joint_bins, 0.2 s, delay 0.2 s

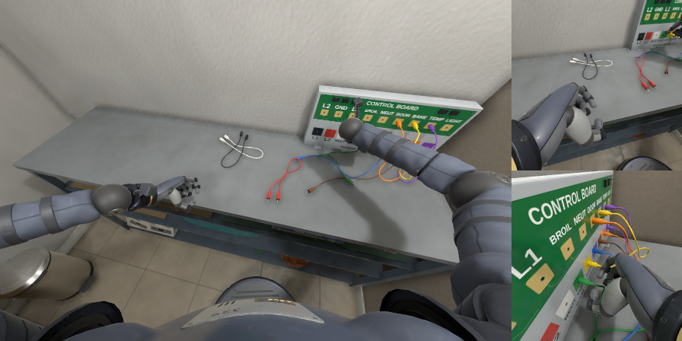R joints 65 49 -77 80 25 -88 152, 659 -452 100, 59 -14 -79, -23 -97 0, 13, tips 18 27 107, 18 67 108, 6 43 74, -10 40 68, -21 40 59. L joints 74 78 -105 128 51 -20 69, 411 182 90, -10 -57 -82, -98 18 0, 13, tips 17 -27 107, 17 -67 107, 7 -44 74, -10 -40 66, -22 -39 60. Torso joints 751. Base. Head -2 52. Camera 125 -3 596, 62 -2 -79, -3 -100 0

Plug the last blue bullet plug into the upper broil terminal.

129 147 121 153 130 148 120 36 128 128 128 128 128 128 128 128 128 128 128 127 128 128 128 128 128 128 128 127 128 129 36 128 128 128 128 128 128 128 128 128 128 128 128 128 128 128 128 128 128 128 128 128
